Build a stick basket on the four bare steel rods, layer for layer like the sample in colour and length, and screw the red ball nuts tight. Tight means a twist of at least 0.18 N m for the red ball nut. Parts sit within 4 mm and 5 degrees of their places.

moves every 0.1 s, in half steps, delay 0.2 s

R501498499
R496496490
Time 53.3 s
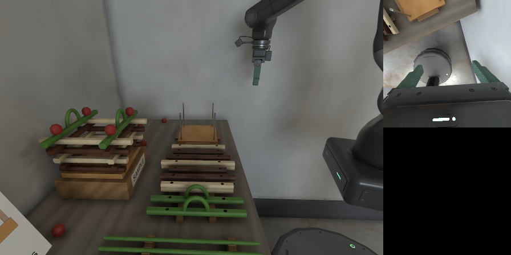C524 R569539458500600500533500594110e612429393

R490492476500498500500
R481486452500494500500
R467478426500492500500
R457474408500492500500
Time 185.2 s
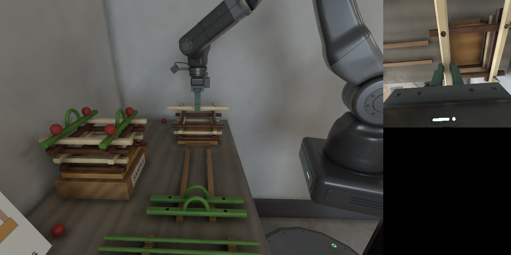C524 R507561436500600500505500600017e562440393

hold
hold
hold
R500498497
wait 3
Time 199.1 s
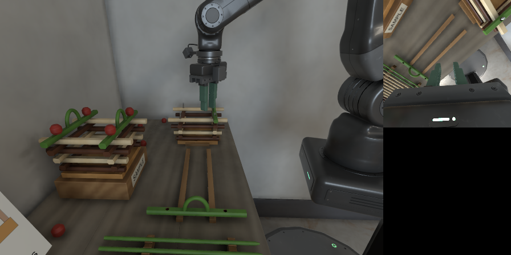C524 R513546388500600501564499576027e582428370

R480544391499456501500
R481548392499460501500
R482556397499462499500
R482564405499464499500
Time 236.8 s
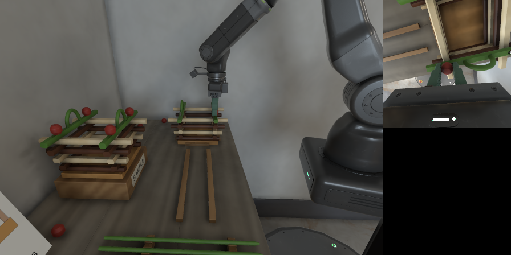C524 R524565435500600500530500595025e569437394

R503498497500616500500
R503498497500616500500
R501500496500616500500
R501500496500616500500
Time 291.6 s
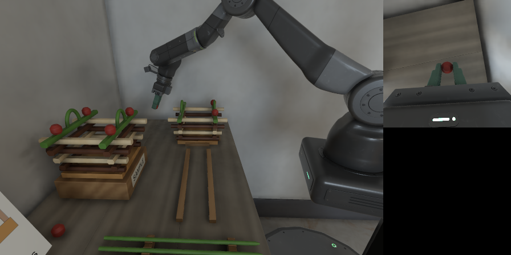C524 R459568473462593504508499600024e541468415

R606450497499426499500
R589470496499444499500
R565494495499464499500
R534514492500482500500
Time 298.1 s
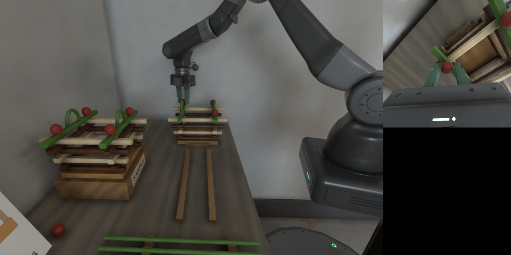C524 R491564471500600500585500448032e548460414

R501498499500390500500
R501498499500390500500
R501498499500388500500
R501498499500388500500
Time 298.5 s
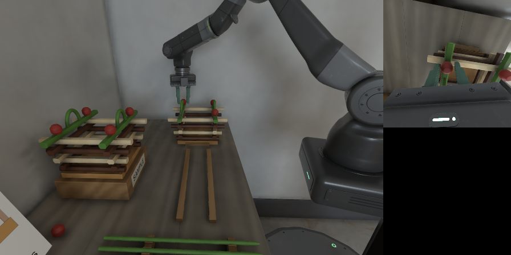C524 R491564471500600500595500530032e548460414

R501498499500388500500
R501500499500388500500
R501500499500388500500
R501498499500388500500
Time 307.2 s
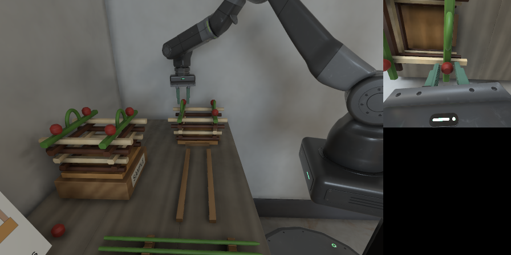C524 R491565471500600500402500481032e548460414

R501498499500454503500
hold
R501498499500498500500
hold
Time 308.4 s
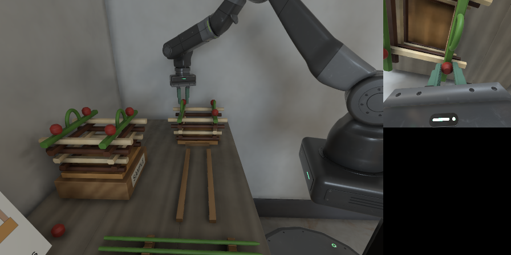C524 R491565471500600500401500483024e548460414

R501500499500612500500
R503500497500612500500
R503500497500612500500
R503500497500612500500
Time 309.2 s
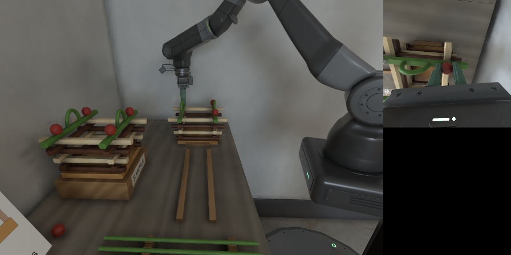C524 R491565472500600500498500600024e548460414

R503500497500612500500
R503500497500612500500
R503500497500612500500
R501500496500612500500
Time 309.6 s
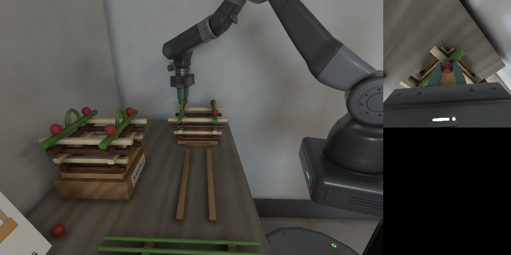C524 R491565472500600500575500566024e548460414

R501500496500612500500
R501500496499612501500
R501500496499610501500
R501500496500610500500
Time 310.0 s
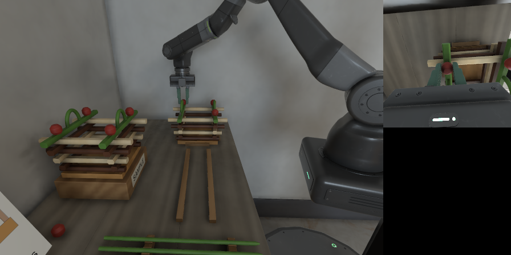C524 R491565472500600500599500486024e548460414

R501500496500612500500
R501500496500612500500
R501500496500612500500
R501500496500610500500
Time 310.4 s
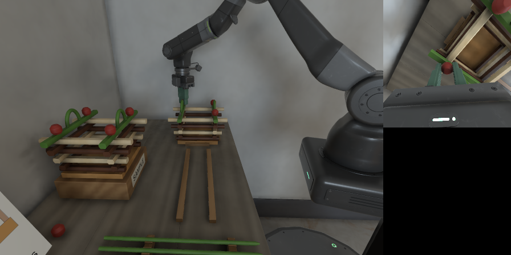C524 R491565472500600500554500416024e548460414

R500500497500598500500
R500500497500580500500
R500500497501546501500
hold
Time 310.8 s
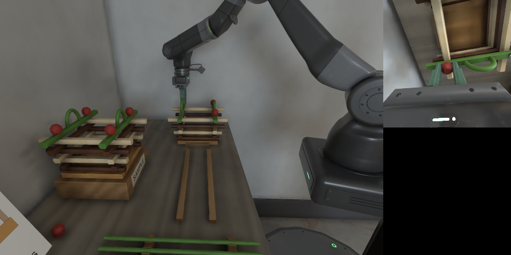C524 R491565472500600500479500402024e548460414

R500500497500502500500
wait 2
R500500497500498500515
R500500497500498500508
hold
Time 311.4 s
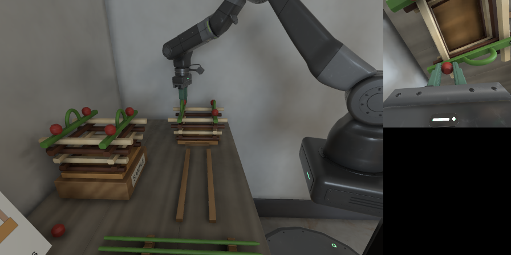C524 R491565472500600500466500406024e548460414

hold
hold
hold
R501498499500494500500
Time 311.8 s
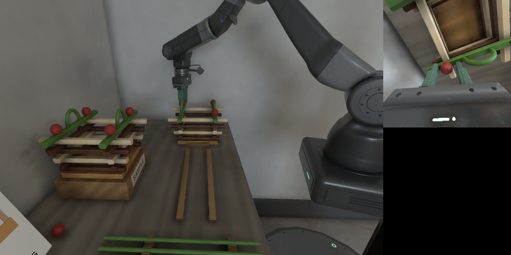C524 R491565471500600500467500406038e548460414

R501498499500462500500
R501498499500426500500
R501498499500402500500
R501498499500392500500
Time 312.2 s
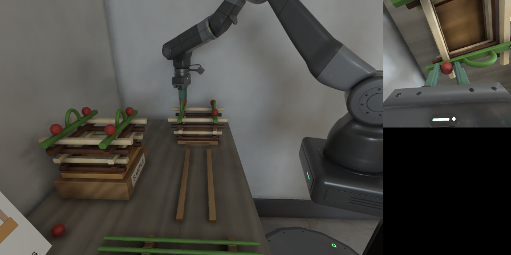C524 R491565471500600500479500402032e548460414

R501498499500388500500
R501498499499388501500
R501498499499388501500
R501498499500388500500
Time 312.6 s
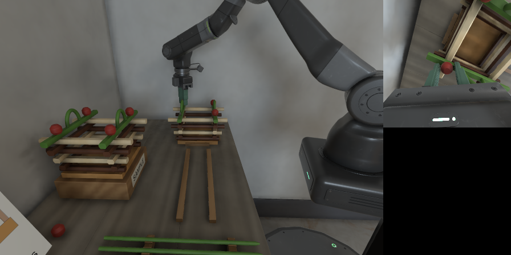C524 R491565471500600500556500417032e548460414

R501498499500388500500
R501498499500390500500
R501498499500390500500
R501498496500388500500
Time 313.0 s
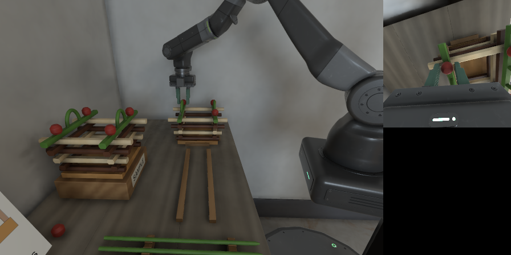C524 R491565471500600500599500489032e548460415

R503498497501388501500
R501498499501388501500
R501498499500388500500
R501500499501388499500
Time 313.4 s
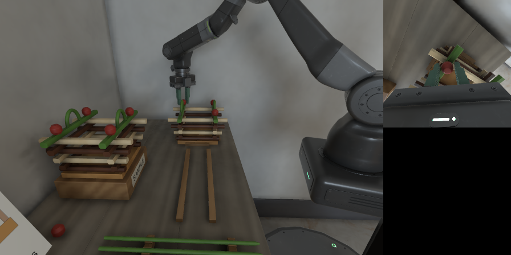C524 R491565471500600500574500568032e548460414

R501498499500388500500
R500498497500388500500
R501498499500390500500
R501498499500390500500
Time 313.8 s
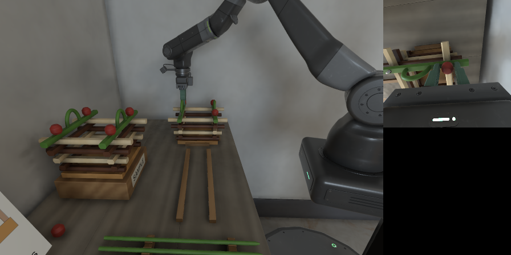C524 R491565471500600500496500600032e548460414

R501498499501388501500
R501498499501388501500
R501498499500388500500
R501498499501388499500
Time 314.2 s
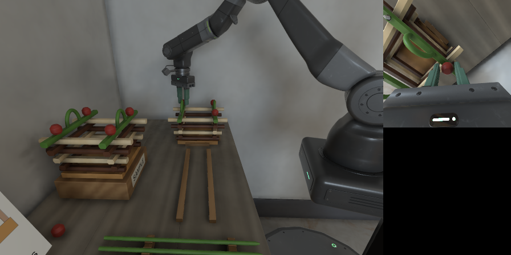C524 R491565471500600500422500562032e548460414

R501498499500388500500
R501498499500390500500
R501498499501404501500
R500498497500422500481
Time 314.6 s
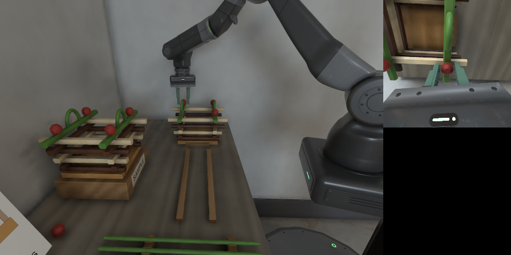C524 R491565471500600500402500481032e548460414

R501498499500454500500
hold
hold
R501498499500500500500
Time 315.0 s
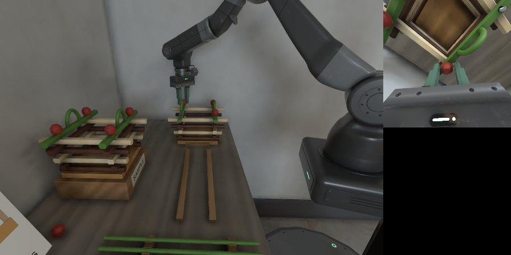C524 R491565471500600500428500430032e548460414

hold
R501498499500506500500
R501498499500540500500
R501498499500576500500
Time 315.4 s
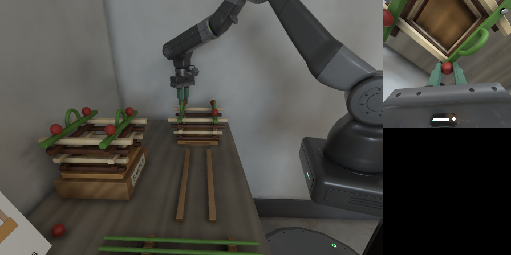C524 R491565471500600500428500430025e548460414

R501498499500596500500
R501498499500606500500
R501498499500612500500
R501498499500612500500
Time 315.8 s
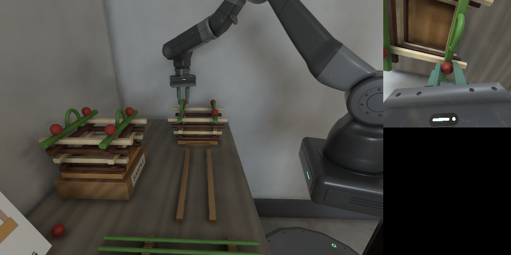C524 R491565471500600500402500483025e548460414

R501498499500612500500
R501498499500612500500
R503498497500612500500
R503498497500612500500
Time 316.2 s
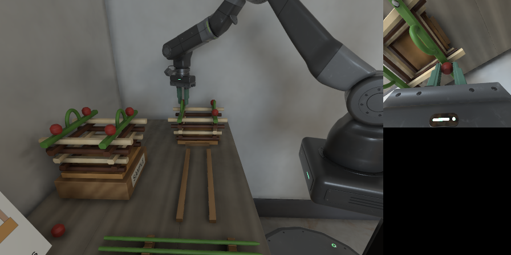C524 R491565471500600500423500564025e548460414

R503498497500612500500
R503498497500612500500
R503498497500612500500
R503498497500612500500
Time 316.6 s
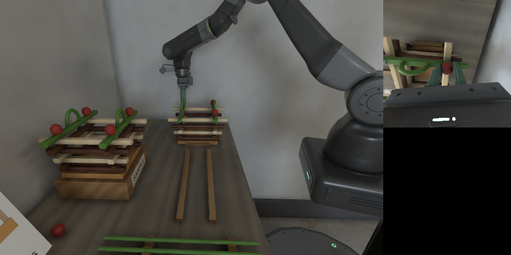C524 R491565472500600500498500600025e548460414

R503498497500612500500
R503498497500612500500
R501498496500612500500
R501498496500612500500
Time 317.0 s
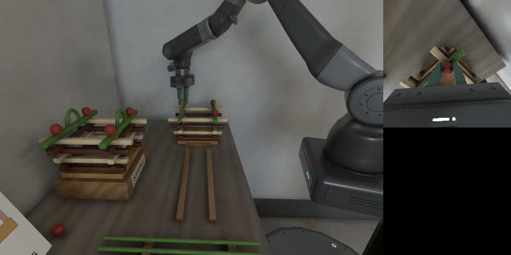C524 R491565472500600500575500566025e548460415

R501498496500610500500
R501498496500610500500
R501498496500612500500
R501498496500612500500
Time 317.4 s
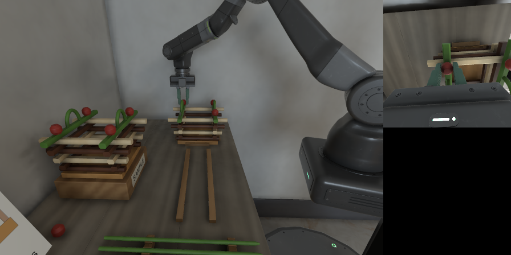C524 R491565472500600500599500487025e548460415

R501498496500612500500
R501498496500612500500
R501498496500612500500
R500498497500610500500
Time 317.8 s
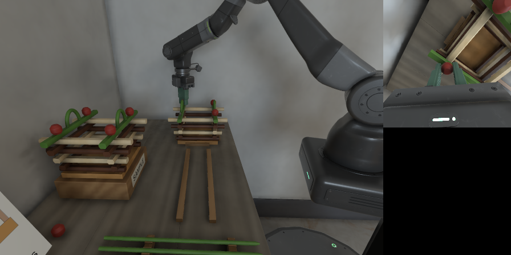C524 R491565472500600500554500416025e548460415

R500498497500598500500
R500498497500578500500
R500498497500546500500
hold
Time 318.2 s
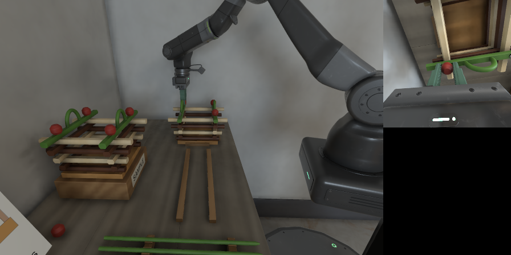C524 R491565472500600500479500402025e548460414

hold
hold
R500498497500500500515
R500498497500500500507
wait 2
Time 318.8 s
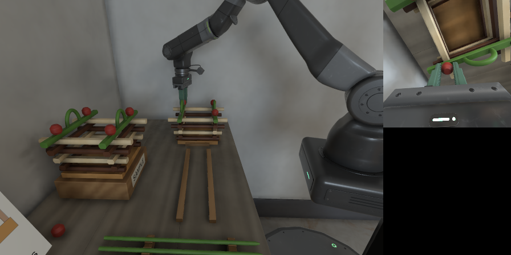C524 R491565472500600500466500406025e548460414

hold
hold
hold
hold
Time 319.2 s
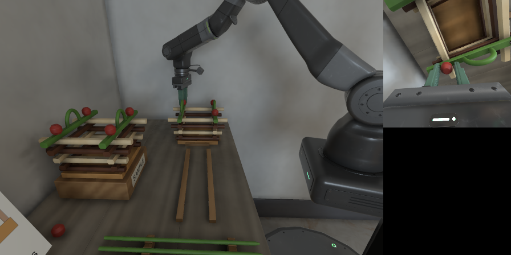C524 R491565471500600500467500406032e548460414

R501498499501478501500
R501498499501440501500
R501498499500412500500
R501498499500398500500
R501498499500390500500
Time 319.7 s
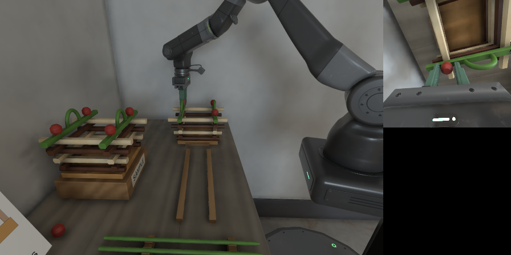C524 R491565471500600500488500401032e548460414

R501498499500388500500
R501500499500388500500
R501498499500388500500
R501498499500388500500
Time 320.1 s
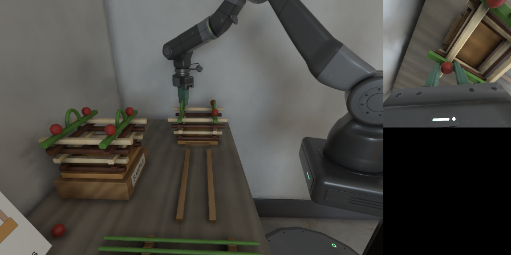C524 R491565471500600500564500424032e548460414

R501498499500390500500
R501498499500390500500
R501498499500388500500
R501498499500388500500
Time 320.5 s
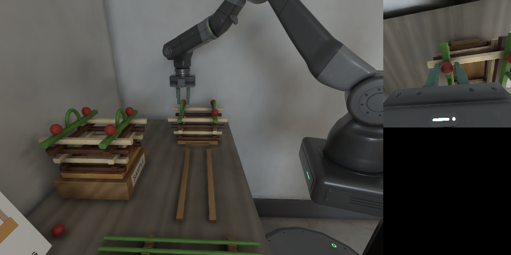C524 R491565471500600500600500499032e548460415

R500498497500388500500
R500498497500388500500
R501498499501388501500
R503498497501388501500
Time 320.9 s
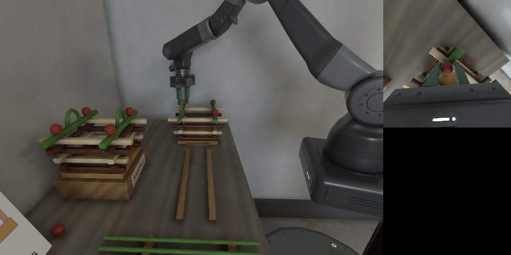C524 R491565471500600500566500575032e548460415

R503498497501388499500
R501498499501388499500
R500498500500388500500
R501498499500390500500
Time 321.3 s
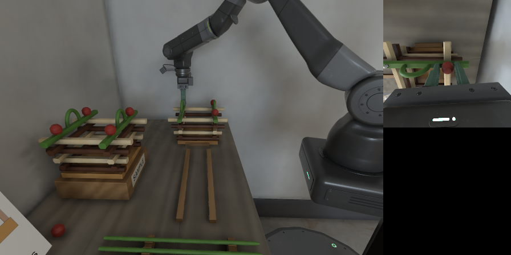C524 R491565471500600500485500599032e548460414

R501500499500390500500
R501498499500388500500
R501498499501388501500
R501498499501388501500
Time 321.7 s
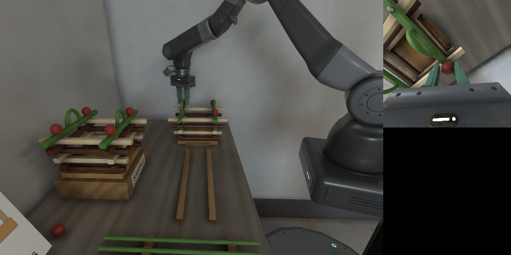C524 R491566471500600500416500554032e548460415

R501498499500388500500
R501498499500396500500
R501498499500410500500
R501498499500438500482
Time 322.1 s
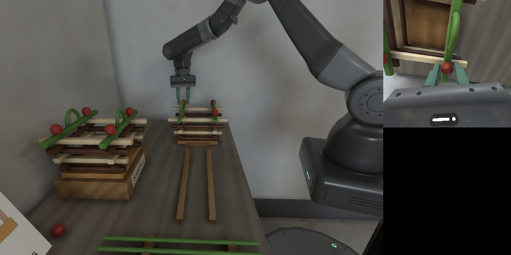C524 R491565471500600500404500471032e548460414

R500498497500472500500
hold
hold
hold
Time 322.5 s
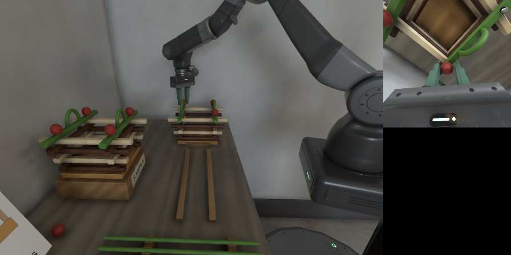C524 R491565471500600500429500430032e548460414

hold
R501498499500520500500
R501498499500556500500
R501498499500586500500
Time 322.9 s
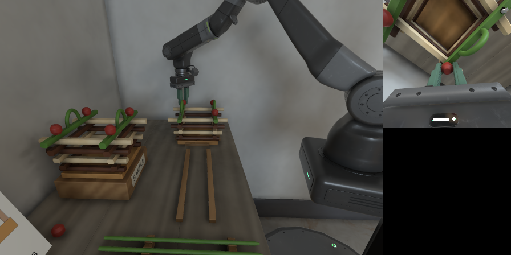C524 R491565471500600500429500430025e548460414

R501498499500602500500
R503498497500608500500
R503498497500610500500
R503498497500610500500
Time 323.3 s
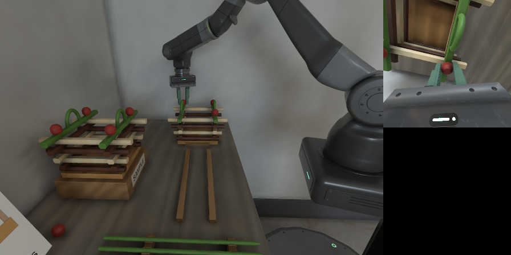C524 R491565471500600500402500481025e548460415

R503498497500608500500
R503498497500608500500
R503498497500610500500
R503498497500610500500
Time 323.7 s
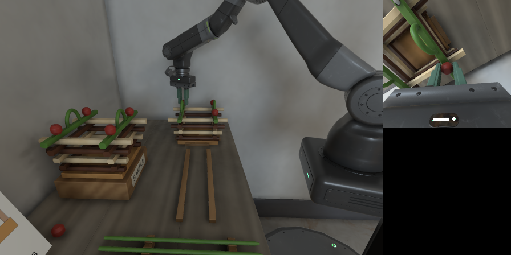C524 R491566471500600500421500561025e548460414

R503498497500608500500
R503498497500608500500
R503498497500610500500
R503498497500610500500
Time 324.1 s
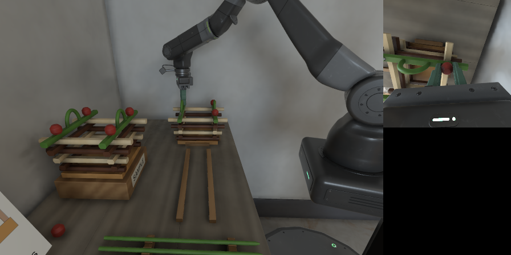C524 R491566472500600500493500600025e548460414

R503498497500610500500
R503498497500610500500
R500498497500610500500
R501498499500610500500
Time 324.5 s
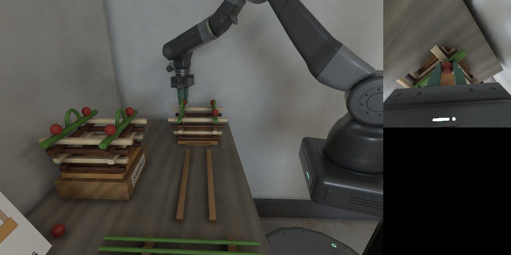C524 R491566472500600500569500572025e548460414

R501498499500612500500
R501498499500612500500
R501498499501610501500
R501498499501608501500
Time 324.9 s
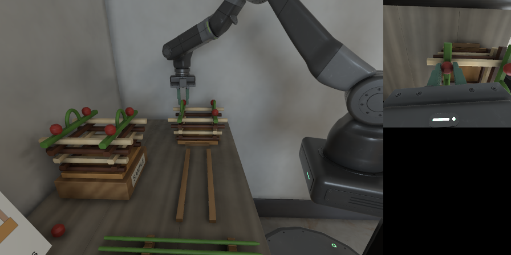C524 R491566471500600500600500496025e548460414

R501498499500602500500
R503498497500594500500
R503498497500586500500
R503498497500580500500
